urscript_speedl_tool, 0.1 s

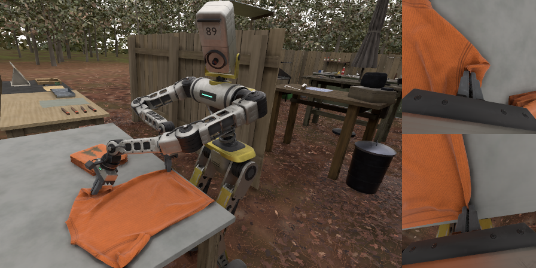R -131 553 957, 4 100 -6, -64 7 77, 3. L -396 546 747, -46 88 -11, -64 -24 73, 4. Base. Camera 1347, 2 35 94, 100 -6 0

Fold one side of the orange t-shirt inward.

speedl(in_tool([0.000, -0.002, -0.020, -0.06, -0.03, 0.01]), a=5) # right
rq_move(247) # right
speedl(in_tool([0.026, -0.010, -0.048, -0.06, -0.05, -0.04]), a=5) # left
rq_move(240) # left
set_base([0.000, 0.000, 0.00])
